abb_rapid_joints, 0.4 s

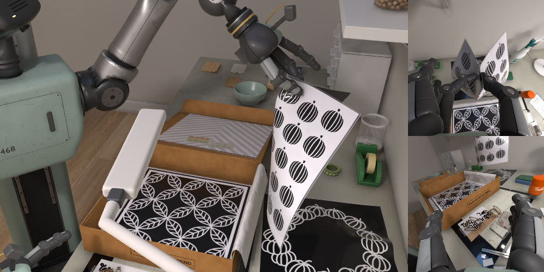R joints 55 37 -35 95 -66 29 148, 556 -15 125, -5 97 -22, 99 3 -10, 126, tips 0 -75 145, 23 74 147, 0 74 147, -23 74 147. L joints -9 146 31 89 -74 13 -115, 597 458 398, 63 41 -66, 55 -83 0, 0, tips 0 13 144, 23 -77 145, 0 -5 144, -23 -77 145. Torso joints 464. Camera 1146 -97 766, -72 44 -54, 52 85 1
T_ROB_R: MoveAbsJ [55.2,37.1,-35.1,95.1,-66.4,29.2,148.0], vmax, fine, tool0;
T_ROB_R: g_MoveTo 126.1;
T_ROB_R: Set_thumb [0.0,-75.3,145.1];
T_ROB_R: Set_index [23.0,73.6,146.7];
T_ROB_R: Set_middle [0.0,73.6,146.7];
T_ROB_R: Set_ring [-23.0,73.6,146.7];
T_ROB_L: MoveAbsJ [-8.7,145.7,31.2,89.4,-73.7,13.3,-114.7], vmax, fine, tool0;
T_ROB_L: g_MoveTo 0.0;
T_ROB_L: Set_thumb [0.0,12.7,144.5];
T_ROB_L: Set_index [23.0,-77.0,144.8];
T_ROB_L: Set_middle [0.0,-4.5,143.6];
T_ROB_L: Set_ring [-23.0,-77.0,144.8];
Set_torso [464.4];

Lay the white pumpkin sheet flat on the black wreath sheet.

T_ROB_L: MoveAbsJ [-17.9,144.5,28.8,90.0,-71.3,5.1,-105.2], vmax, fine, tool0;
T_ROB_L: Set_thumb [0.0,-1.2,138.3];
T_ROB_L: Set_index [23.0,-77.1,144.8];
T_ROB_L: Set_middle [0.0,11.1,135.9];
T_ROB_L: Set_ring [-23.0,-77.1,144.8];
